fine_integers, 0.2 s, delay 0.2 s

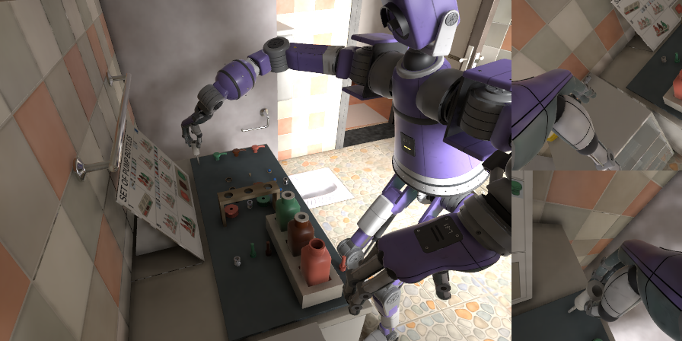R 577 -486 922, 0 0 -100, 54 -84 0, 18, tips 15 28 124, 24 62 125, 7 59 125, -10 40 65. L 492 393 1123, 0 0 -100, -89 46 0, 96, tips 15 12 123, 21 -106 124, 4 -106 125, -13 -107 122. Base. Camera 744 548 1497, -30 -76 -57, -92 40 -5
57736,-48591,92153,30134,8813,19,1784,1532,2758,12409,2377,6186,12518,659,5896,12541,-989,4033,6487,49182,39336,112348,16308,-26849,-56,9600,1504,1198,12309,2109,-10565,12424,398,-10618,12530,-1253,-10690,12154,0,0,0

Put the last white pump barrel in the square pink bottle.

57665,-47967,94333,30096,8949,15,221,1606,3719,12236,2277,5683,12424,564,5304,12341,-987,4035,5984,49180,39338,112350,16308,-26849,-56,9600,1501,1197,12309,2111,-10564,12424,396,-10617,12531,-1256,-10692,12153,-15,-8,0
